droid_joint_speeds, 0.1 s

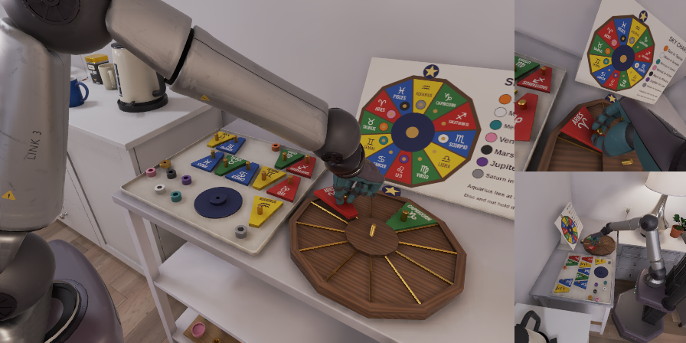R joints 20 30 -8 93 47 30 -51, 606 -174 61, 4 14 -99, 99 -12 2, 5, tips 16 36 124, 24 55 125, 7 55 125, -10 42 60, -22 41 55. Torso joints 470. Base. Camera 133 -420 462, 56 62 -55, 73 -69 -3

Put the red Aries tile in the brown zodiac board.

[0.56, -0.03, 0.58, 0.22, 0.67, -0.17, -0.96, 1.00, 0.000, 0.000, 0.000, 0.000, 0.000, 0.000, 0.000, 0.000, 0.000, 0.000, 0.000, 0.000, 0.000, 0.000, 0.000, 0.000, 0.000, 0.000, 0.00]
